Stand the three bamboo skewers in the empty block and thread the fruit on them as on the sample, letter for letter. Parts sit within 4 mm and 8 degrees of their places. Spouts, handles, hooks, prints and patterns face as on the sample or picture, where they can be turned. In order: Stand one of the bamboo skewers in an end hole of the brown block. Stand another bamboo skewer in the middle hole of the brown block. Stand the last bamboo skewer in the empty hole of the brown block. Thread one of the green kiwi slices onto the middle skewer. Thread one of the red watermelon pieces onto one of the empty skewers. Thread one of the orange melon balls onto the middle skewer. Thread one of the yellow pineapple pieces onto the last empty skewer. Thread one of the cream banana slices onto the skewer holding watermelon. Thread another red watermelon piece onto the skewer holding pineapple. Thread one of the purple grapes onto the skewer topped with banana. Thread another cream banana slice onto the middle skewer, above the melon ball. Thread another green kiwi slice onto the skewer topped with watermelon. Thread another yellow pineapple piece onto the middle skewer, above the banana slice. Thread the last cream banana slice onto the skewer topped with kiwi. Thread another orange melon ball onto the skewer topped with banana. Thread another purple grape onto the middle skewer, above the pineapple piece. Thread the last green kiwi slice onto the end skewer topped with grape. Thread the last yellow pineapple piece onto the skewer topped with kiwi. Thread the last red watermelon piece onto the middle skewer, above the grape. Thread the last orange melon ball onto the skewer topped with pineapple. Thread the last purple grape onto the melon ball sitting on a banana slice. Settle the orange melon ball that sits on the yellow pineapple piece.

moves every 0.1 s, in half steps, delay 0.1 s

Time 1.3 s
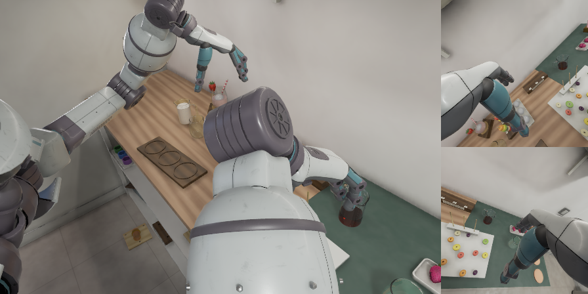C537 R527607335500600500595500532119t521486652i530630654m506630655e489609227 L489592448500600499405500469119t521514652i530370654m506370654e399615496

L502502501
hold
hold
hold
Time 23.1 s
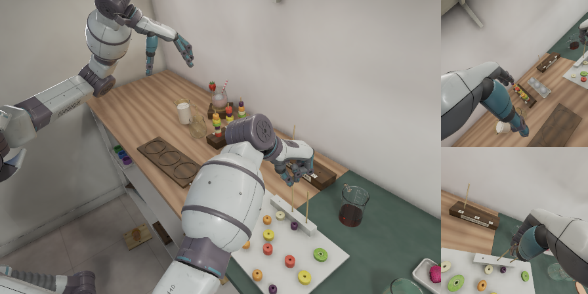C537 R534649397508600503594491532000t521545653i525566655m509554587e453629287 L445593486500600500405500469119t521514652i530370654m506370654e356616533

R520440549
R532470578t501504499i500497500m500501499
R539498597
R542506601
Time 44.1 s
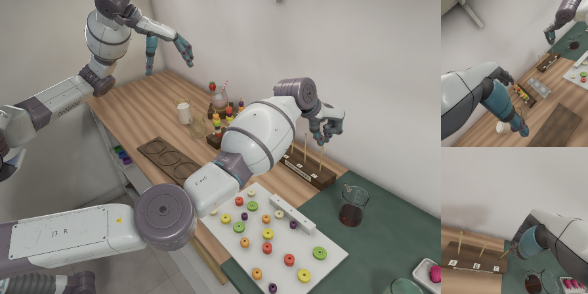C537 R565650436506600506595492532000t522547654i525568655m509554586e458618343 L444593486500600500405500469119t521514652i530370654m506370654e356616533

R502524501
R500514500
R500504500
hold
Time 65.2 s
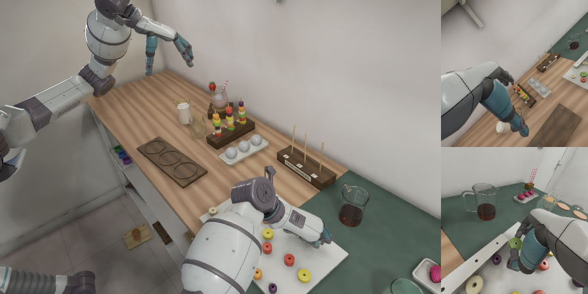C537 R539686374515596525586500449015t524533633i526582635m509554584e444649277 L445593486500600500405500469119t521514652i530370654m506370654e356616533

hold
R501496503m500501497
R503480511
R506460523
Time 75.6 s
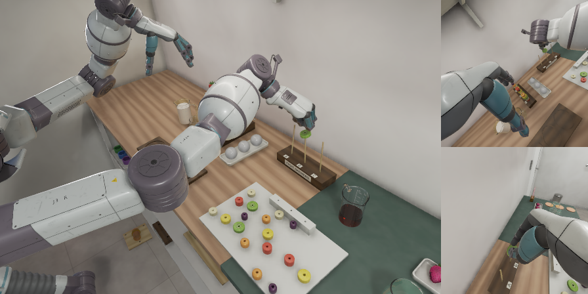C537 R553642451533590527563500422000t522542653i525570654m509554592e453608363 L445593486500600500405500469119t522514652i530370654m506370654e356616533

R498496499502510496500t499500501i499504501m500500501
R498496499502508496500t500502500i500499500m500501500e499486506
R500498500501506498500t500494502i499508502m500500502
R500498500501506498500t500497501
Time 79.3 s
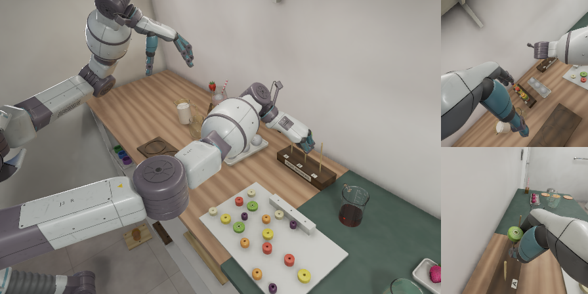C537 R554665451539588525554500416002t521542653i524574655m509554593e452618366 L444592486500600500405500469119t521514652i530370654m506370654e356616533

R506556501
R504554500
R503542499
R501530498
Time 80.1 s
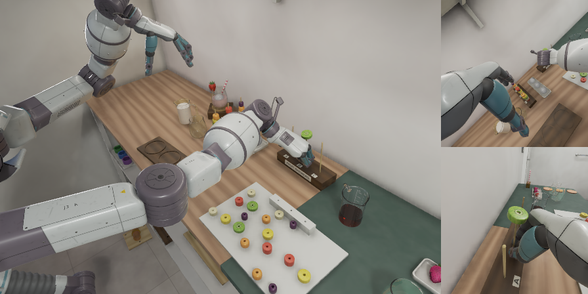C537 R555679451539588525554500416001t522543653i524574655m509554593e451625367 L444592486500600500405500469119t521514652i530370654m506370654e356616533

Rt499498501
hold
R501500498t498497501
R500492500t497497501
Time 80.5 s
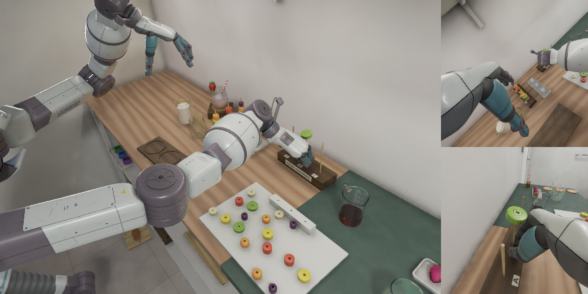C537 R555679450539588525554500416001t523543653i524574655m509554593e451625367 L444592486500600500405500469119t522514652i530370654m506370654e356616533

R500490500
Rt499500500
hold
Rt501501499
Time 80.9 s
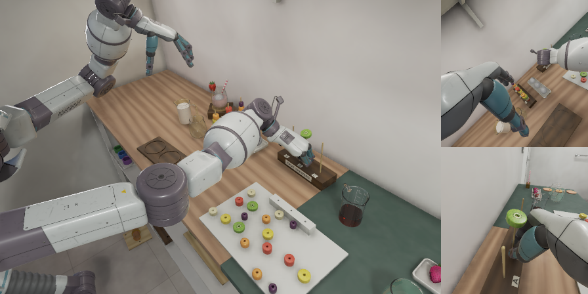C537 R555678450539589525554500416003t521540654i524574655m509554593e451624367 L445593486500600500405500469119t521514652i530370654m506370654e356616533

Rt501500499i500502500
R502500501t500496500i499505501
Rt500492500i499508500
R500498500t500489500i499510500
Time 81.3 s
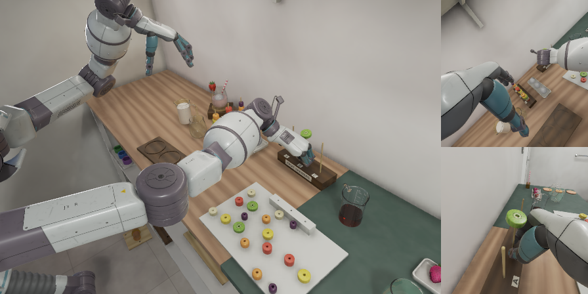C537 R555678450539589525554499416006t521539653i523577655m509554593e451624367 L445593486500600500405500469119t522514652i530370654m506370654e356616533

Rt501488500i499511500
Rt500489500i498511500
Rt500492500i499508500
hold
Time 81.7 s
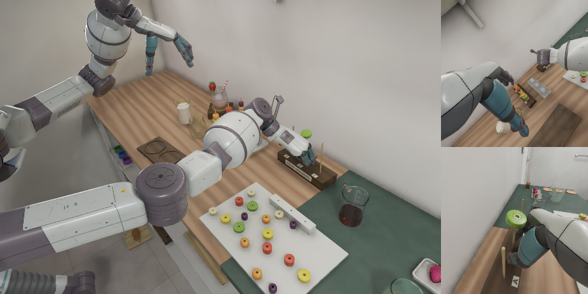C537 R555677450539589525554499416026t521526653i522590655m509554593e451624367 L445593486500600500405500469119t522514652i530370654m506370654e356616533

R500498500
R499486502
R497468501
R497452501
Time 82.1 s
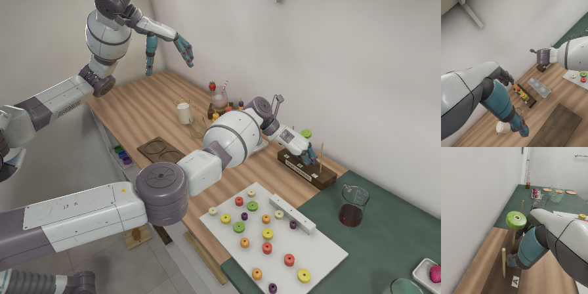C537 R555676451539589525554499416030t521523653i522593655m509554593e451624367 L445593486500600500405500469119t521514652i530370654m506370654e356616533

R497442501
R496438503
R496438503
R496438503
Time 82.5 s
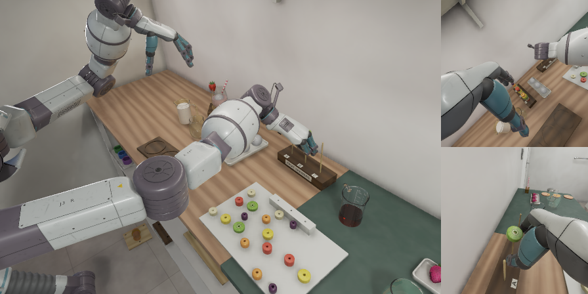C537 R554662451540588525554499416030t521523653i522593655m509554593e452616366 L445593486500600500405500469119t521514652i530370654m506370654e356616533

R496440503
R497440501
R497442501
R497450501
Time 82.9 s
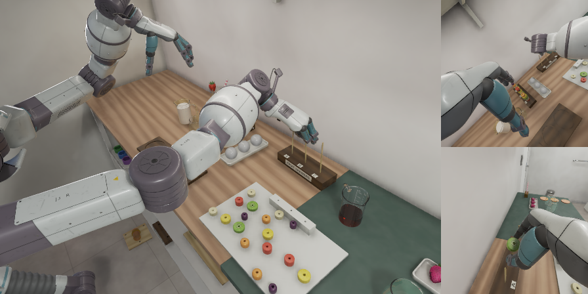C537 R554652451539589525554499416030t521523653i522593655m509554593e452611366 L445593486500600500405500469119t521514652i530370654m506370654e356616533

R498460504
R499478502
hold
hold
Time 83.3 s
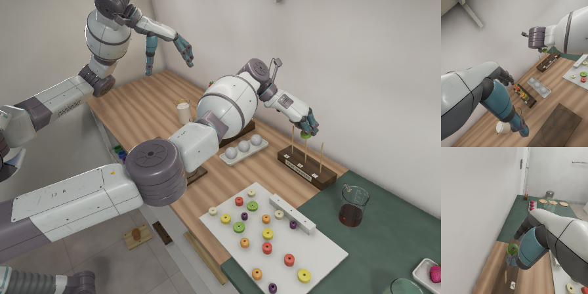C537 R553645451539589525554500416030t521523653i522593655m509554593e452607367 L445593486500600500405500469119t521514652i530370654m506370654e356616533

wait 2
R503502499t500503500i500498500
R504504497t500506500i500495500
R504504497t500509500i501491500
Rt500511500i501489500
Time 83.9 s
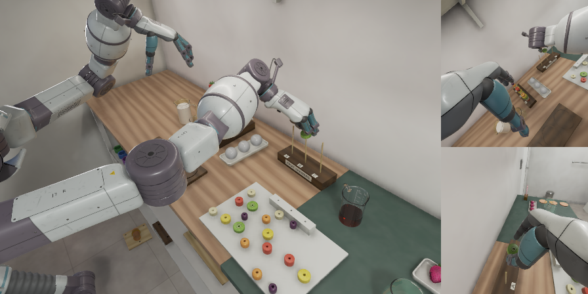C537 R554645451539589525554499416027t521525653i522591655m509554593e452607367 L445593486500600500405500469119t522514652i530370654m506370654e356616533

Rt500511500i501489500
Rt500510500i501489500
Rt500508500i501494500
Rt500503500i501495500
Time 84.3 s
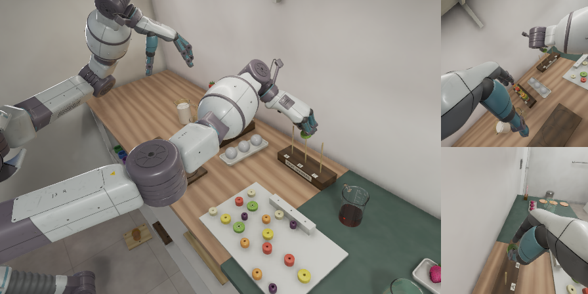C537 R554645451539589525554499416008t521538653i523578655m509554593e452607366 L445593486500600500405500469119t521514652i530370654m506370654e356616533

Rt500499500i500498500
Rt500505498i501492498m500500498
R500504500t500501500i500499500m499500500
R500508500t500503499i500497499m500500499
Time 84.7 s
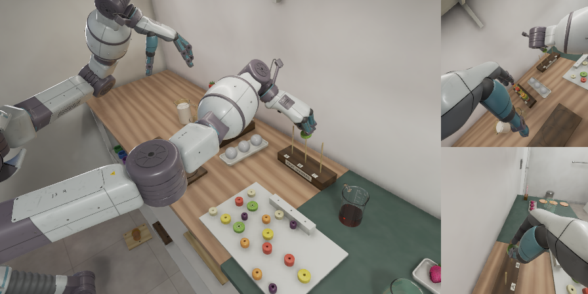C537 R554645451539589525554499416002t521541653i524573655m509554593e452607366 L445593486500600500405500469119t522514652i530370654m506370654e356616533

R500512500t501506498i501494498m500500497
R503512499t500499501i500503501m500500501
R503514499i499505501
R503518499t499498501i499503501m500500502
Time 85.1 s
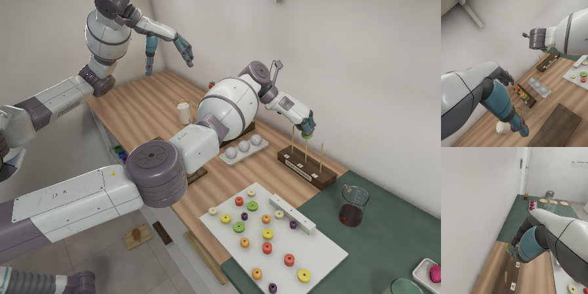C537 R554647451540588525554499416000t522546652i525567653m508554591e452608366 L444592486500600500405500469119t521514652i530370654m506370654e356616533

R502520501t500505499i500497499m500500497
R502522501
R502520501t500503499i500499500m500500496
Rt499500500m500500496
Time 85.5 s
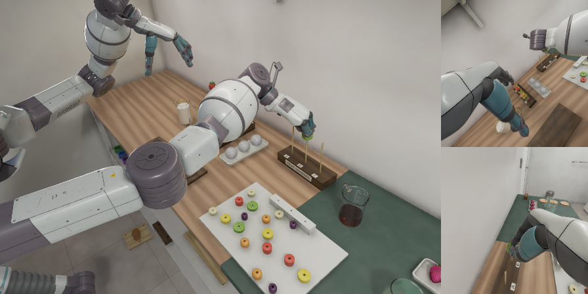C537 R554648451540588525554499416000t522546653i525568653m508554590e452609366 L444592486500600500405500469119t522514652i530370654m506370654e356616533

Rt500499500i500501501m500500496
Rt499499500m500500498
R502510501
R504504502t499500500i500501500m500500501
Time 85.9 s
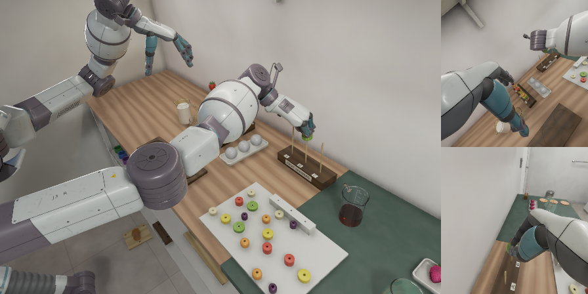C537 R554648451540588525554499416000t522545653i525567654m508554586e452609366 L444592486500600500405500469119t521514652i530370654m506370654e356616533

R504498502t500501500
R503494499t500499500
R505494496i499502500
Rt500497500i499504500m500500502
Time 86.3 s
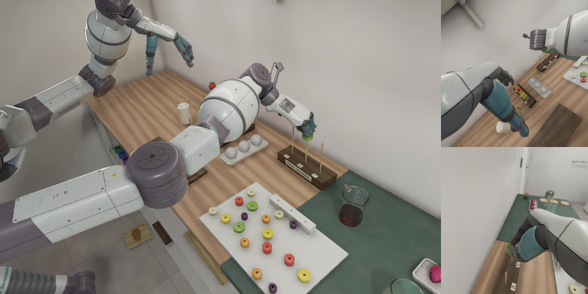C537 R555648451539589525554499416000t522545653i525568654m508554587e452608366 L445593486500600500405500469119t521514652i530370654m506370654e356616533

R501498498i499505501m500500503
Rt499497501i499505501
Ri499504501m500500503
Rm500500503
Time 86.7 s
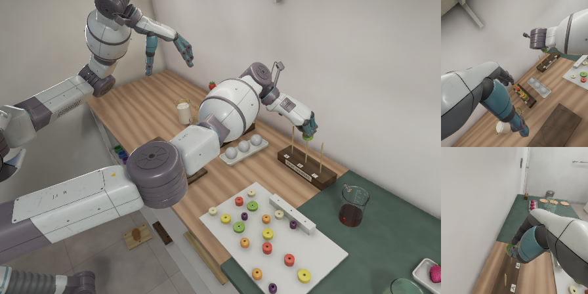C537 R555647450539589525554500416001t522542653i524572654m508554589e452608366 L445593486500600500405500469119t521514652i530370654m506370654e356616533

hold
Ri500501500
Rm500500501
R497500501
hold
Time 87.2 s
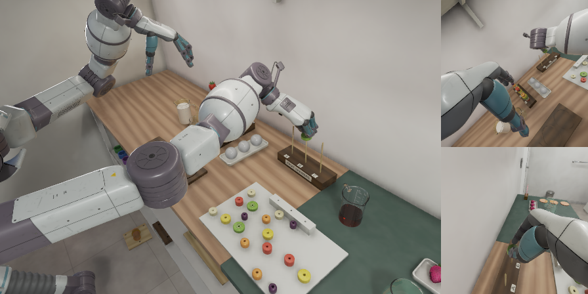C537 R555647450539589525554499416003t521541654i524575655m508554593e452608366 L445593486500600500405500469119t521514652i530370654m506370654e356616533

R497504501
R500510500
R500516500
R500520500
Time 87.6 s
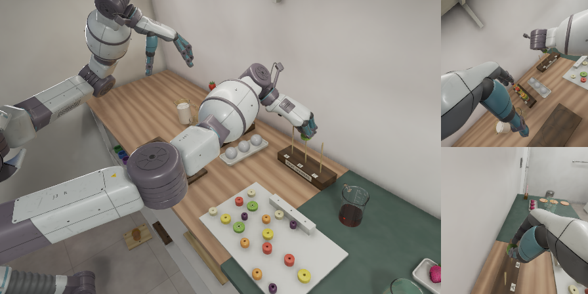C537 R555648450539588525554499416003t521541653i524575655m508554593e452608366 L445593486500600500405500469119t522514652i530370654m506370654e356616533

R500524500
R502526501
hold
Ri499501501
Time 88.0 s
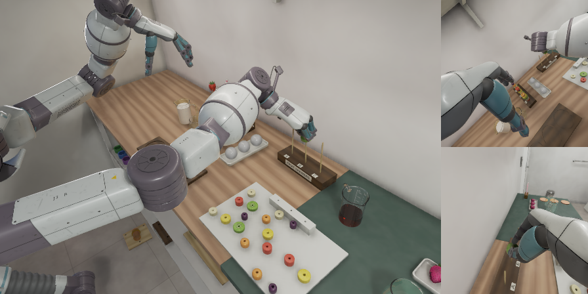C537 R554651450540588525554499416003t522541654i524575655m508554593e452610366 L444592486500600500405500469119t521514652i530370654m506370654e356616533

hold
Rt499499499
R501514498
R503528499i500501500
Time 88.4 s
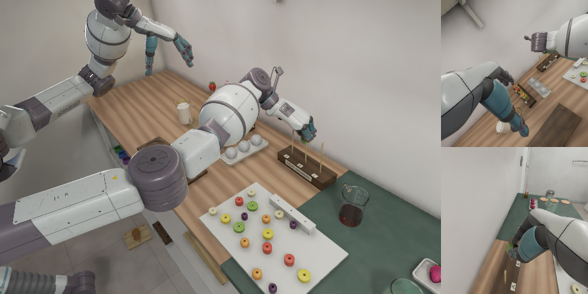C537 R555652450540588525554499416003t522541653i524575655m508554593e452610366 L444592486500600500405500469119t522514652i530370654m506370654e356616533

R502548501
R502564501
R504564502t498500501
R504554500
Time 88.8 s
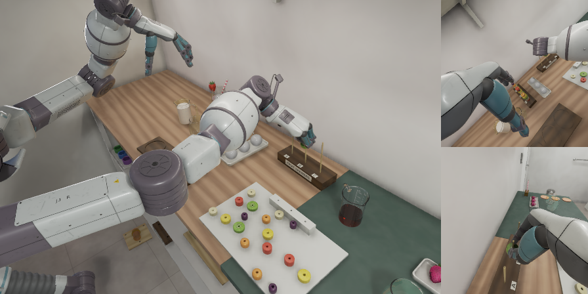C537 R555659450540588525554499416004t522540653i524575655m508554593e452613366 L444592486500600500405500469119t521514652i530370654m506370654e356616533

R502538501
Rt497500500i499502500
hold
hold
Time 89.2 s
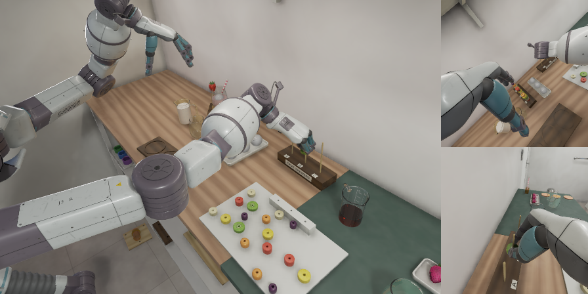C537 R555664450540588525554499416004t522541653i524576655m508554593e452617366 L444592486500600500405500469119t522514652i530370654m506370654e356616533

hold
R502528501t498499500
R502548501e495534502
R502568501e495540506
